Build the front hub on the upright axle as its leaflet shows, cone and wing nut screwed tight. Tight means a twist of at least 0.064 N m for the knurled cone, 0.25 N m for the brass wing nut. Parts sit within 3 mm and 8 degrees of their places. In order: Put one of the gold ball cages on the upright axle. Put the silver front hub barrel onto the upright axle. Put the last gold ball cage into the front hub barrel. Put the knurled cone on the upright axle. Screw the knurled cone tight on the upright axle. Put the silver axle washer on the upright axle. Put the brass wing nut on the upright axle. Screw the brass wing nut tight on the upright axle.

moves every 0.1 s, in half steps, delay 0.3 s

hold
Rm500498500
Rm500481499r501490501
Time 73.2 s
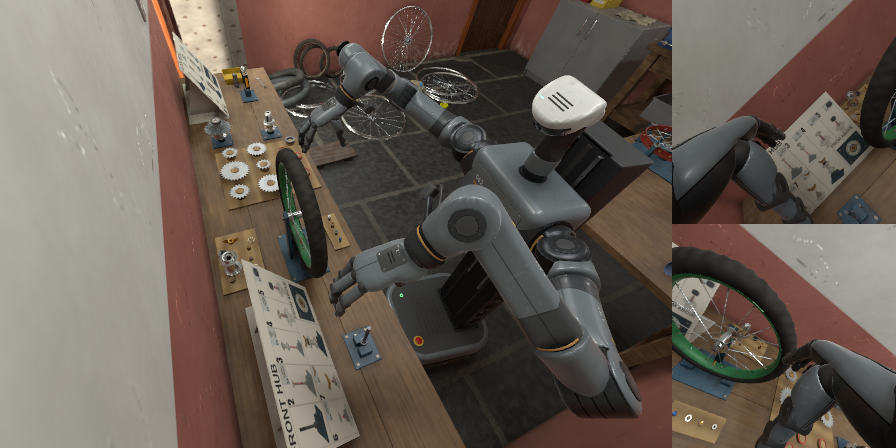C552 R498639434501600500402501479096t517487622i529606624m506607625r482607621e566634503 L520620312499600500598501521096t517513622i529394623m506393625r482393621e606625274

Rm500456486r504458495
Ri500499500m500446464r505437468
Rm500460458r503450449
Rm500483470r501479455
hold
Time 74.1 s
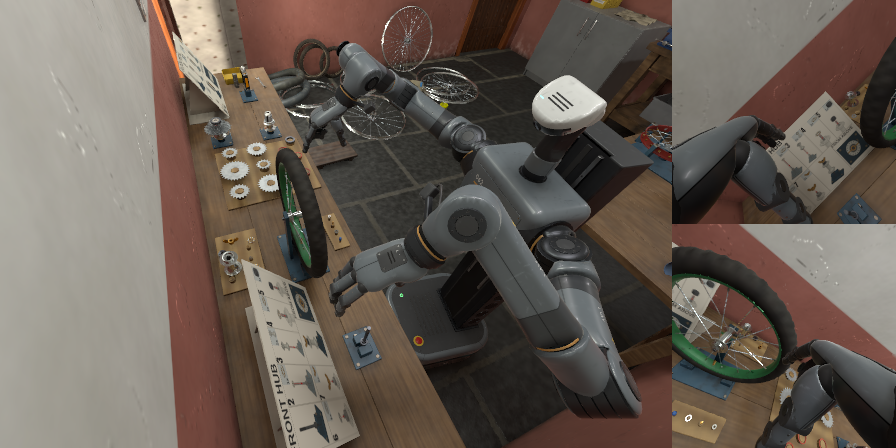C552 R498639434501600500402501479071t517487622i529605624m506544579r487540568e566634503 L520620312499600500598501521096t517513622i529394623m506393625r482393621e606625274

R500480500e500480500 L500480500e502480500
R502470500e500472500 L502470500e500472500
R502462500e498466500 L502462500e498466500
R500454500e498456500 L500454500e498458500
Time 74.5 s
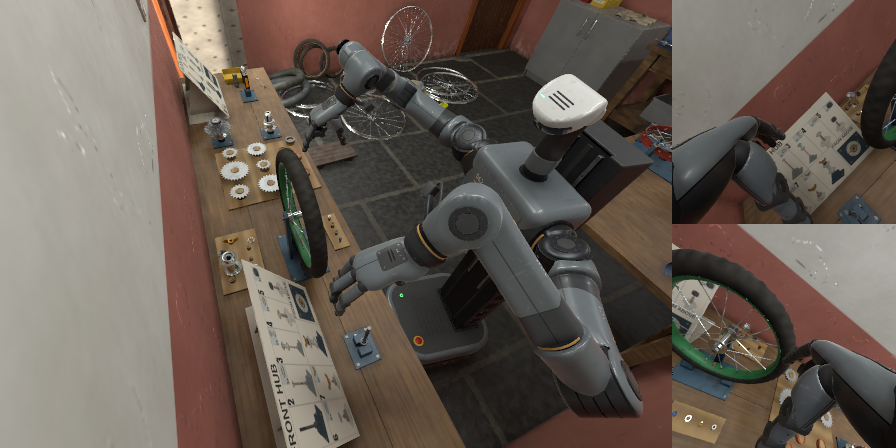C552 R498637434501600500402501479071t517487622i529605624m506544575r487540567e566633503 L520619312499600500598501521096t517513622i529394623m506393625r482393621e606624274

R500450500e498452498 L500450500e498452502
R500452500e498454498 L500452500e500454502
R500460500e500462500 L500462500e500462500
R500462500e500462500 L500462500e500462500
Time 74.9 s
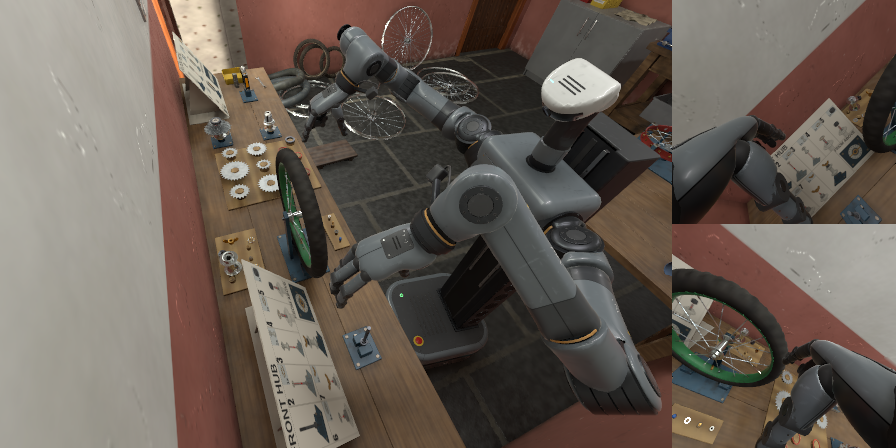C552 R498628434501600500402501479071t517487622i529605624m506544575r487540567e566625502 L520609311499600500598501521096t517513622i529394623m506393625r482393621e606616274

R500462500e500462500 L500460500e500462500
R502462500e500462500 L500462500e500462500
R502462500e500462500 L502464500e500462500
R500462500e500462500 L502464500e500462500
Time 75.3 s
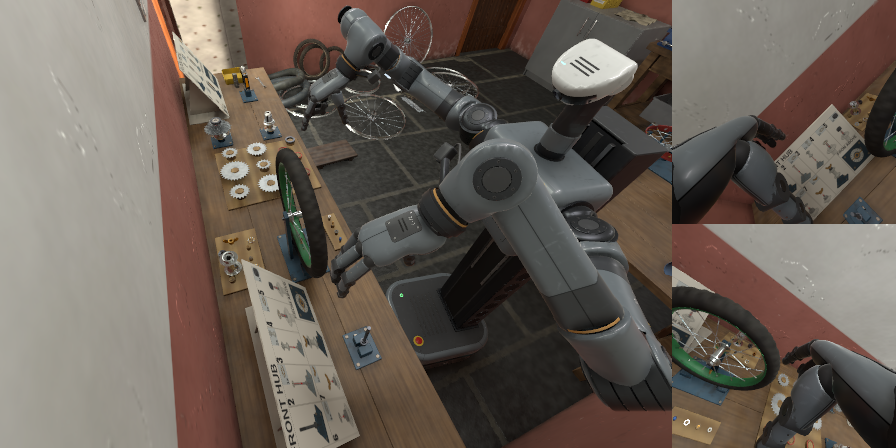C552 R498619434501600500402501479071t517487622i529605624m506544575r487540567e566616502 L520600312499600500598501521096t517513622i529394623m506393625r482393621e605607275

R500464500e500462500 L500462500e500462500
R500462500e500462500 L500460500e498462500
R500456500e500458500 L500458500e500458500
R500460500e500458500 L500460500e502458500
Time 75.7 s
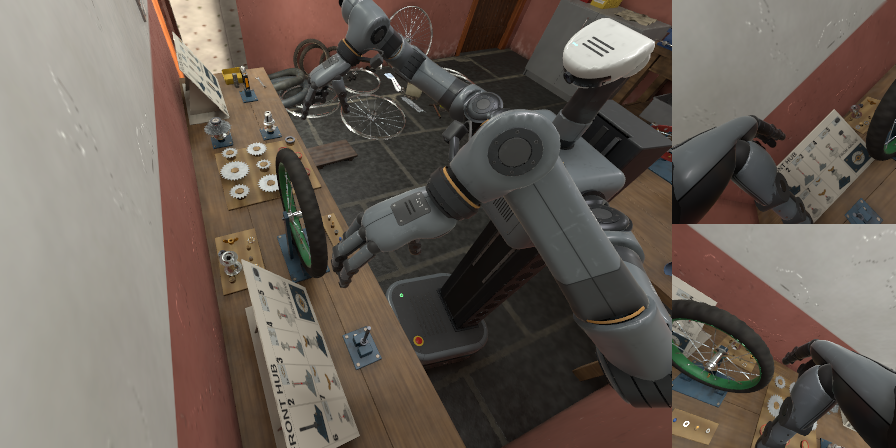C552 R498611434501600500402501479071t517487622i529605624m506544575r487540567e566608502 L520592312499600500598501521096t517513622i529394623m506393625r482393621e605599274

R500464500e500462500 L500462500e500462500
R500462500e500462500 L500462500e500462500
R500460500e500460500 L500462500e500462500
R500460500e500460500 L500460500e500462500
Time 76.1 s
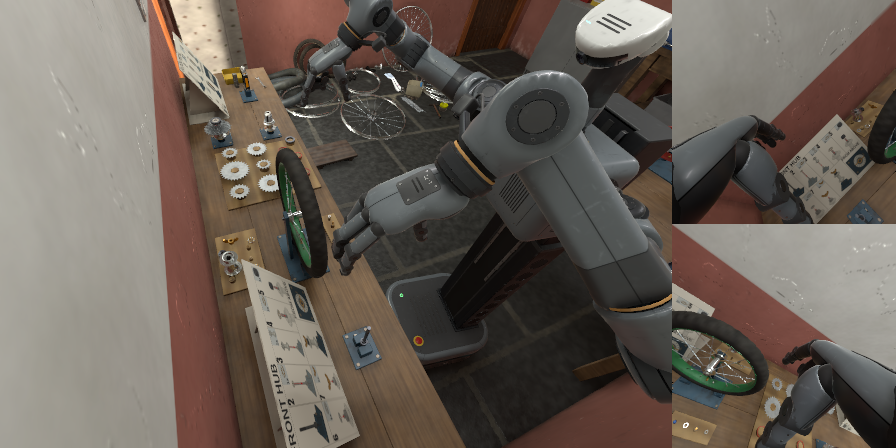C552 R498602434501600500402501479071t517487622i529605624m506544575r487540567e566599502 L520583311499600500598501521096t517513622i529394623m506393625r482393621e605590275

R502460500e500462500 L502460500e500460500
R502460500e500462500 L502460500e500460500
R500460500e500460500 L500460500e500460500
R500462500e500460500 L500462500e500462500
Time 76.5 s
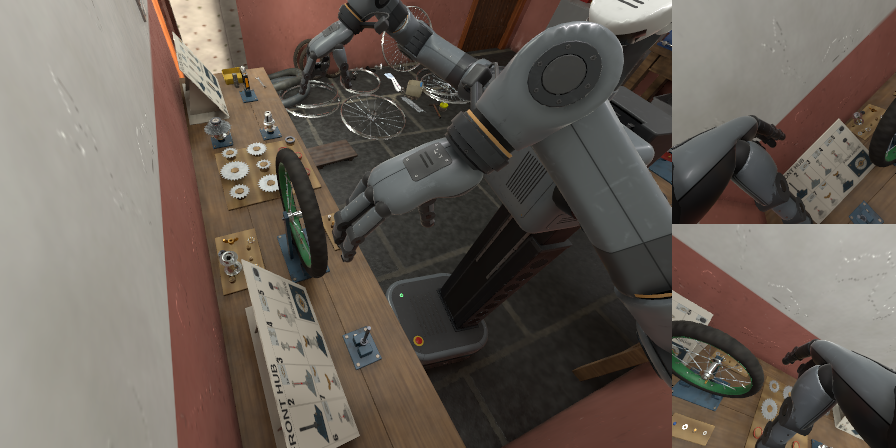C552 R498593434501600500402501479071t517487622i529605624m506544575r487540567e566590502 L520574312499600500598501521096t517513622i529394623m506393625r482393621e605581275

R500464500e502462500 L500464500e500462500
R500468500e502466502 L500470500e502466498
R500478500e503470505 L500478500e505470497
R500488500e504482503 L502488500e505482497
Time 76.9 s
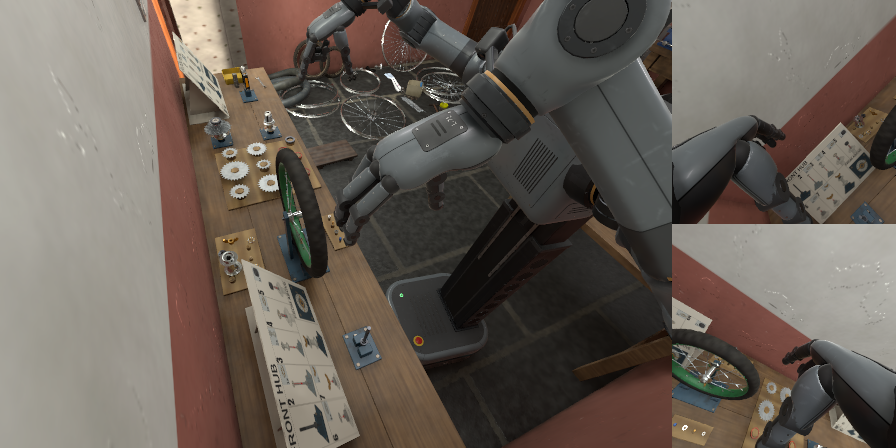C552 R498585434501600500402501479071t517487622i529605624m506544575r487540567e566581502 L520566312499600500598501521096t517513622i529394623m506393625r482393621e605572275

hold
hold
L498498500
hold
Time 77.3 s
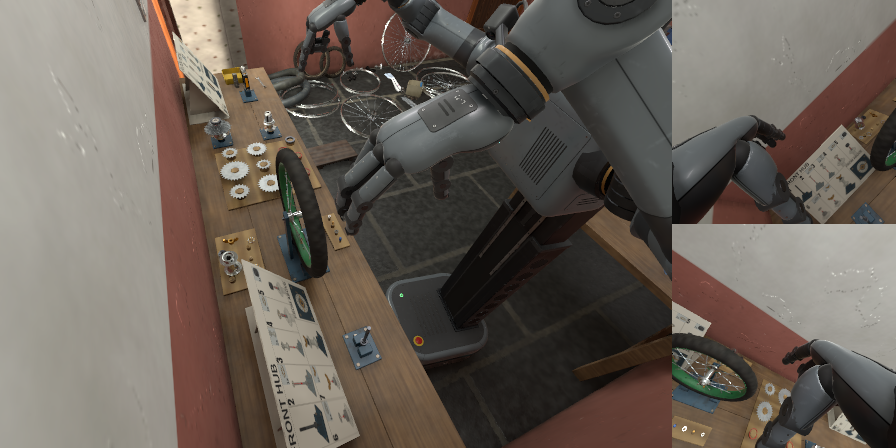C552 R498581434501600500402501479071t517487622i529605624m506544575r487540567e567575503 L520562312499600500598501521096t517513622i529394623m506393625r482393621e606566274

hold
R502500500
R502500498
R500500498502502500500
R500502498504506501500e500486498
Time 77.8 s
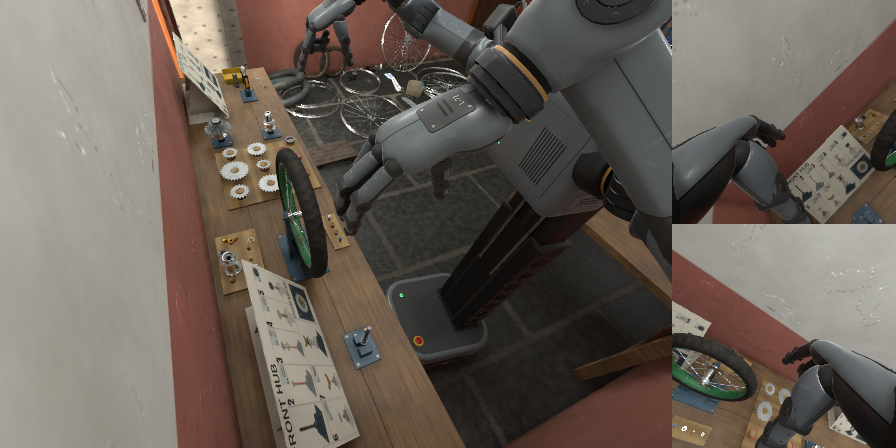C552 R498581434501600500402501479071t517487622i529605624m506544575r487540567e566575503 L520562312499600500598501521096t517513622i529394623m506393625r482393621e606566274

R500504498506508499500e502478498
R500504498508510499500e502476498
R500506502508512501500e506470499
R499506506508514501500e508468499
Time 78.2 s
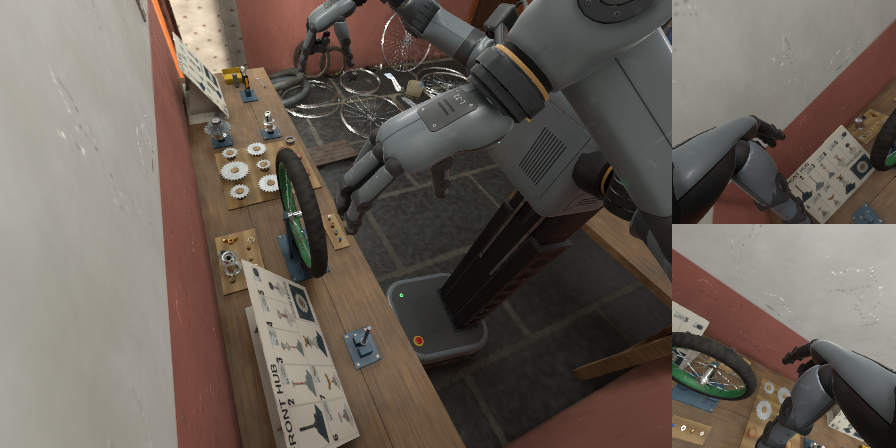C552 R498581434501600502402501481071t517487622i529605624m506544575r487540567e566574502 L520562312499600500598501521096t517513622i529394623m506393625r482393621e606566274

R500508512510516502500e510468500
R500508516510520503500e512466500
R498508524508524503500e516464500
R499510532508526503500e520462501
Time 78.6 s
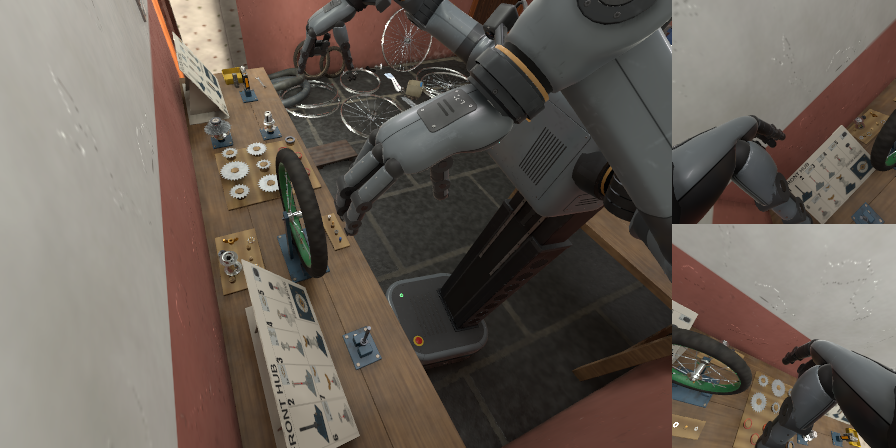C552 R498582435501600508401502490071t517487622i529605624m506544575r487540567e567568502 L520562312499600500598501521096t517513622i529394623m506393625r482393621e606566274

R500510538507528505500e524466504
R501510547505530505500e527468506
R504512553505530505500e529472507
R506512556503532505500e531476509
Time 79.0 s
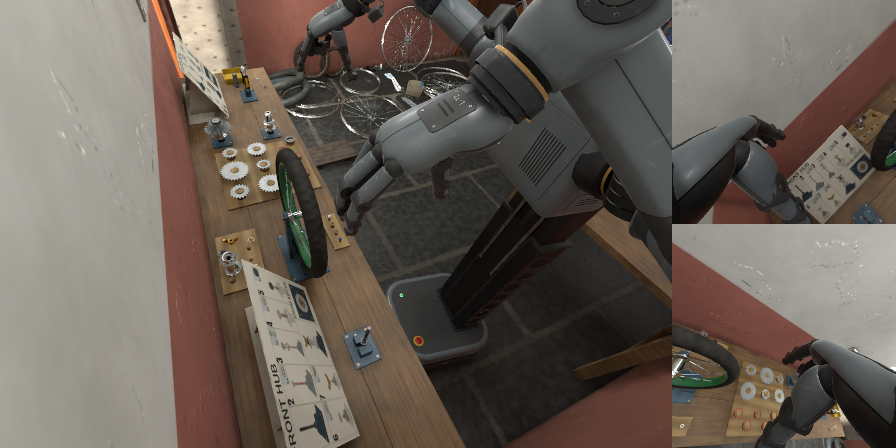C552 R497585440501599515400500508071t517487622i529605624m506544575r487540567e571560502 L520562312499600500598501521096t517513622i529394623m506393625r482393621e606566274

R507514560499532506500e533484511
R509518560497532506500e536486514
R513520559497532506500e533490511
R516522557495532503500e530496513
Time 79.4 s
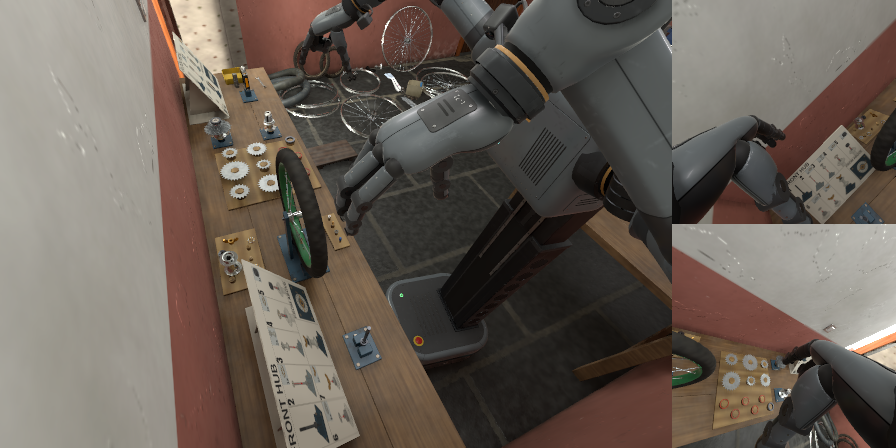C552 R498587451501598518405495531071t517487622i529605624m506544575r487540567e578554504 L520562312499600500598501521096t517513622i529394623m506393625r482393621e606566274

R518528553493530503500e530502513
R519530547493528503500e528506512
R518530541493526503500e524508512
R517532533491522503500e521510511
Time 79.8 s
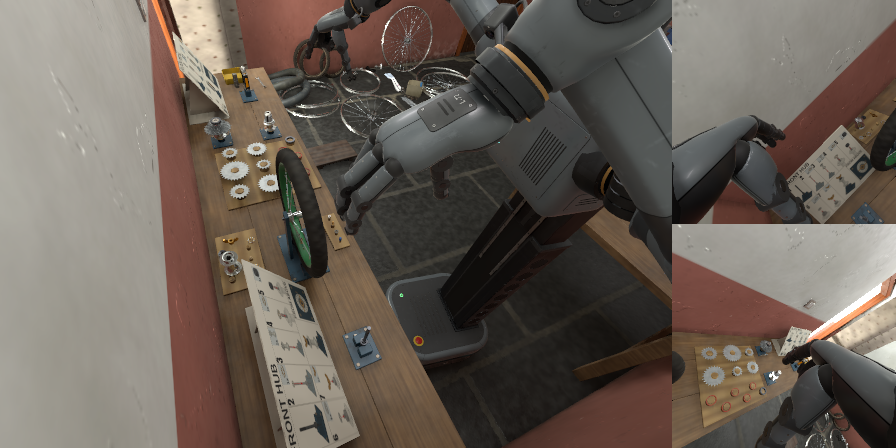C552 R500592464501599515416493553071t517487622i529605624m506544575r487540567e585552507 L520562312499600500598501521096t517513622i529394623m506393625r482393621e606566274

R518532525492520501500e519512511
R517532521492518501500e515514508
R514530516492516501500e513512506
R513526510494512501500
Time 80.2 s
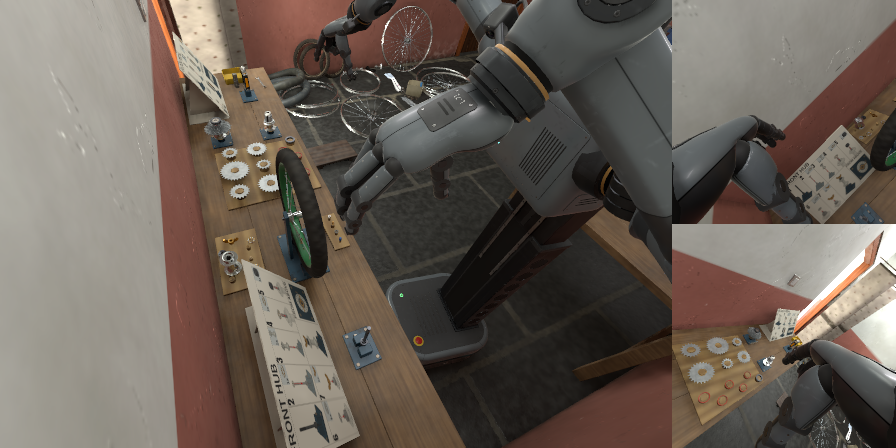C552 R504598473500600509428494569071t517487622i529605624m506544575r487540567e591554510 L520562312499600500598501521096t517513622i529394623m506393625r482393621e606566274

R509520505496510499500
R507518505496508499500
R506510503496504499500
R504506501498502500500
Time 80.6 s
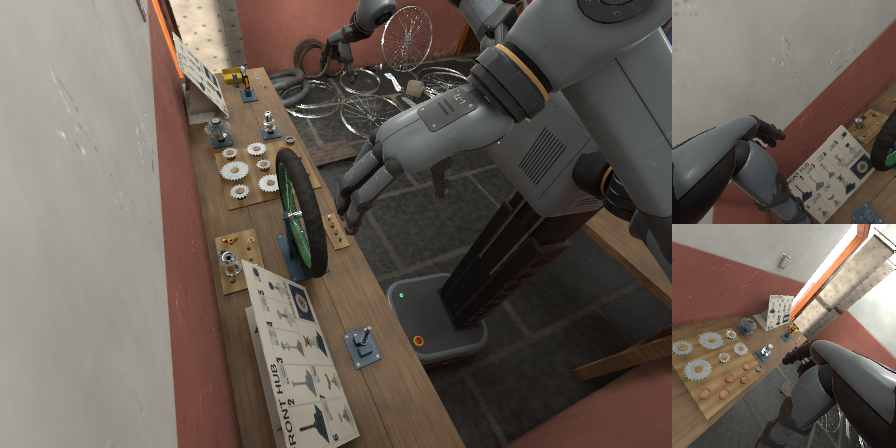C552 R508605477500600503437498577071t517487622i529605624m506544575r487540567e594557512 L520562312499600500598501521096t517513622i529394623m506393625r482393621e606566274

hold
hold
hold
B500500496
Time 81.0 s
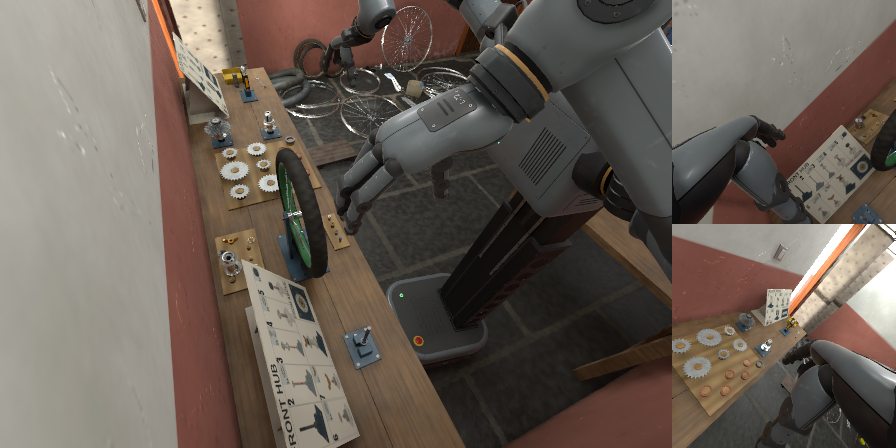C552 R509608478501600500440500580071t517487622i529605624m506544575r487540567e595558512 L520562312499600500598501521096t517513622i529394623m506393625r482393621e606566274

B500500487
B500500472
R501500504 L499500504 B500500458
B500500447
R502500506 L499498508 B500500438
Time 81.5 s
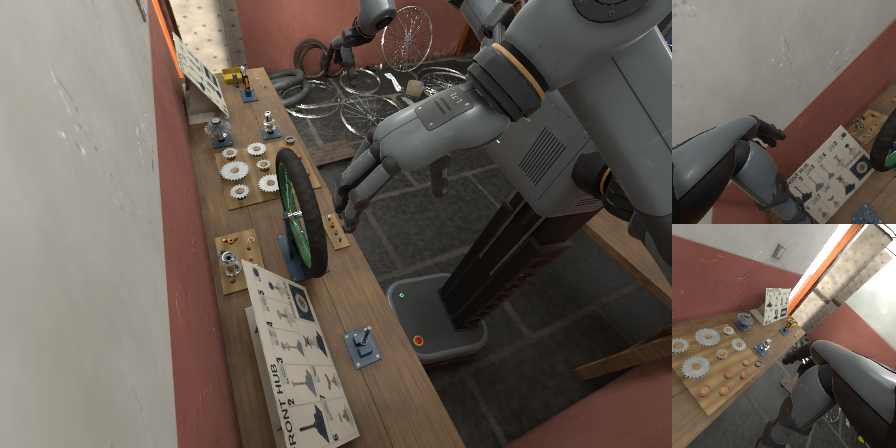C552 R510608479501600501441500581071t517487622i529605624m506544575r487540567e596558513 L519562313499600500598501520096t517513622i529394623m506393625r482393621e604566275

R502500504 B500500432
B500500428
B500500426
R502498500 B500500427
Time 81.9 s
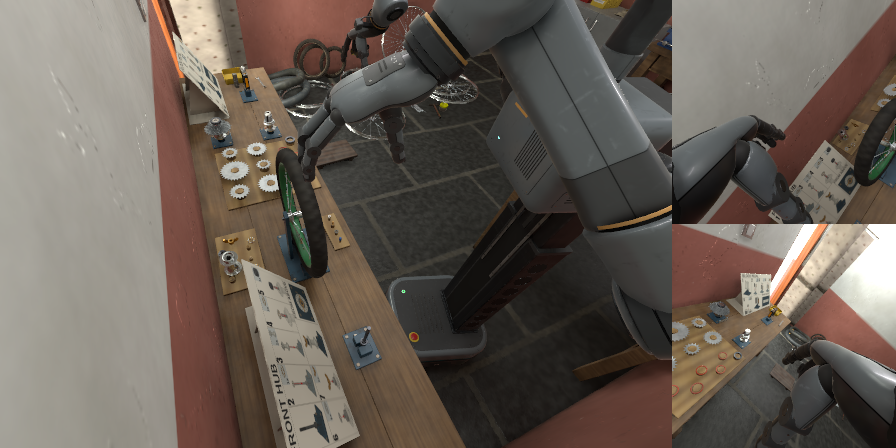C552 R524608499501600500454500589071t517487622i529605624m506544575r487540567e614558519 L507562333499600501600501505096t517513622i529394623m506393625r482393621e586566282

B500500429
L500500502 B500500434
B500500442
R499500498 L501500497 B500500453
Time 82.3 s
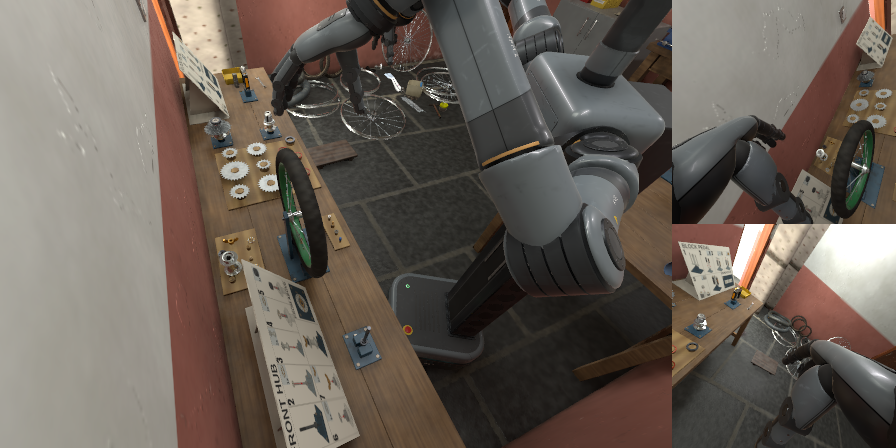C552 R550608523501600500475500597071t517487622i529605624m506544575r487540567e642559523 L497562365500600501598501483096t517513622i529394623m506393625r482393621e562566298

B500500465
L499500494 B500500478
R497498495 B500500490
R496498495 L497500495 B505500499
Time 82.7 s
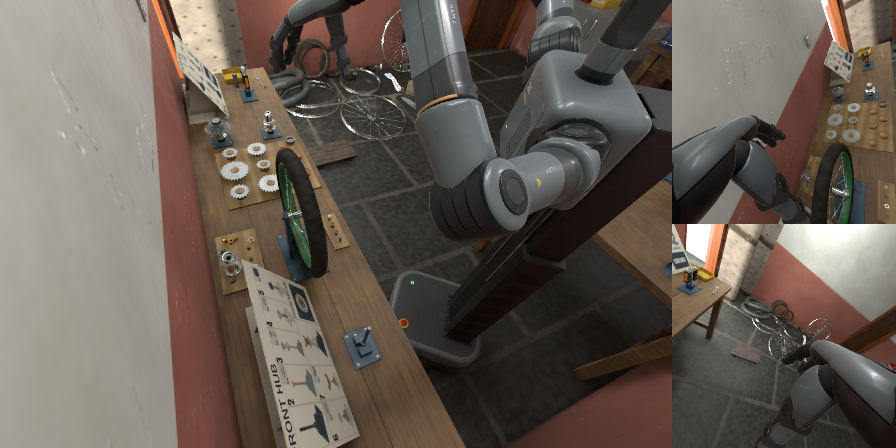C552 R574608539501600500493500600071t517487622i529605624m506544575r487540567e665559521 L494562394500600500594501465096t517513622i529394623m506393625r482393621e545566315

R496500497 B516500502
B528500501
B538500500
B548500500
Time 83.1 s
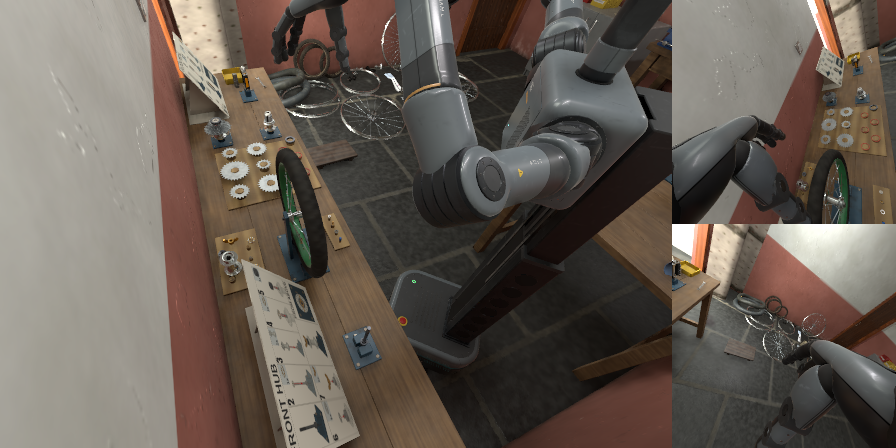C552 R580607541500600500497500600071t517487622i529605624m506544575r487540567e669558521 L493561399499600501592501461096t517513622i529394623m506393625r482393621e541566319

B555500499
B559500499
B561500499
B561500500
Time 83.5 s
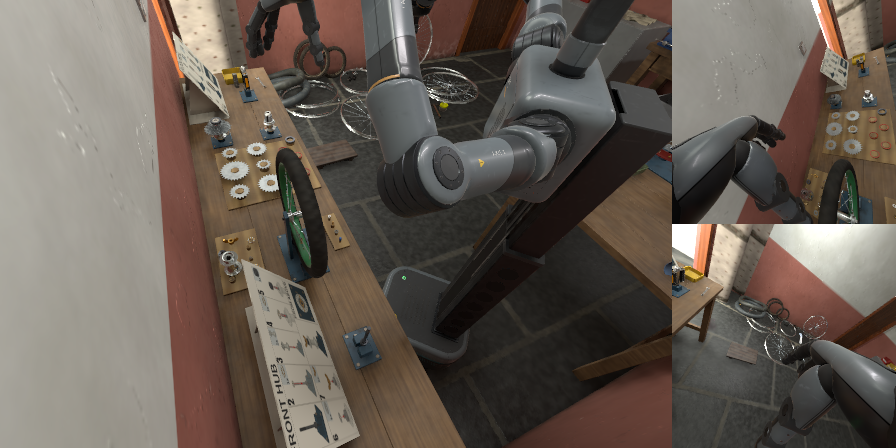C552 R564607547500600500497500600071t517487622i529605624m506544575r487540567e654558527 L479562405499600501592501461096t517513622i529394623m506393625r482393621e527566325

B558500500
B553500500
B544500500
B535500500
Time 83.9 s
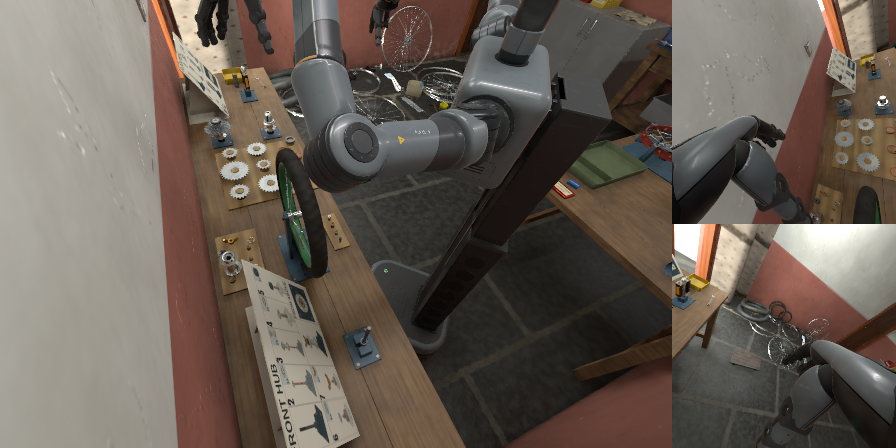C552 R540608558501600500497500600071t517487622i529605624m506544575r487540567e630558537 L454562416500600501592501461096t517513622i529394623m506393625r482393621e503566335

B524500500
B513500500
B503500502
B499500507
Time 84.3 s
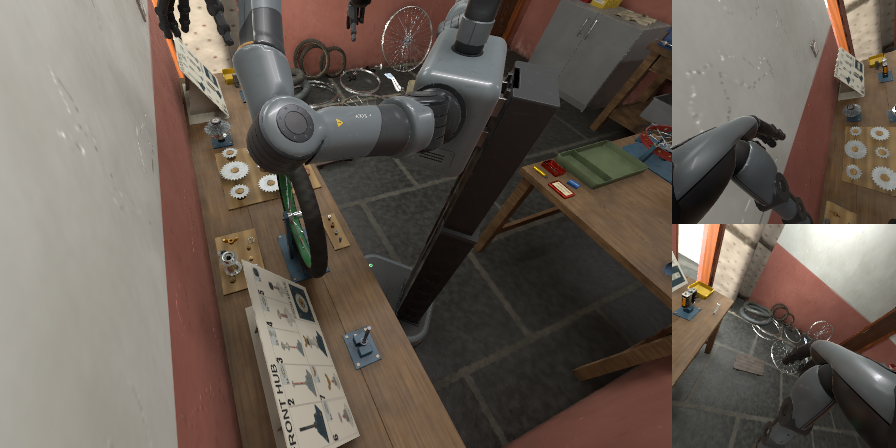C552 R520608566501600500497500600071t517487622i529605624m506544575r487540567e612558545 L434562424500600500592500461096t517513622i529394623m506393625r482393621e484566343

B499500515
B500500524
R493500499 L494502496 B500500532
B500500539
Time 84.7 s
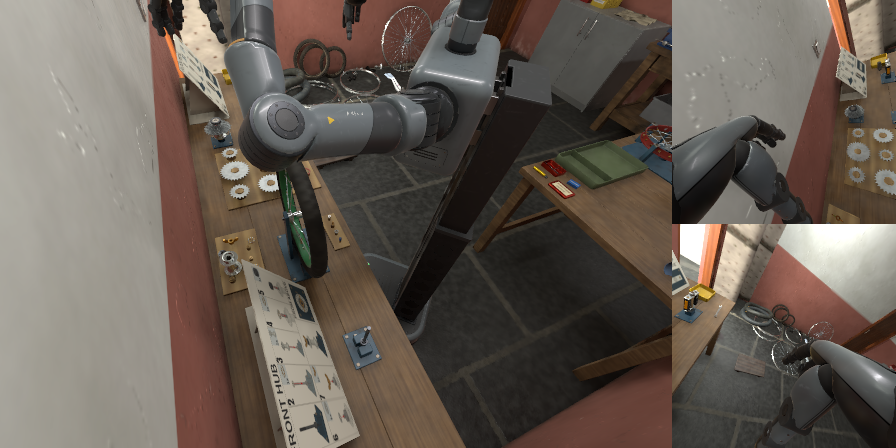C552 R518608566501600500496500600071t517487622i529605624m506544575r487540567e608558546 L432562424500600501592500462096t517513622i529394623m506393625r482393621e482566344

R497500497 B500500545
B500500551
B500500556
L501500498 B500500561
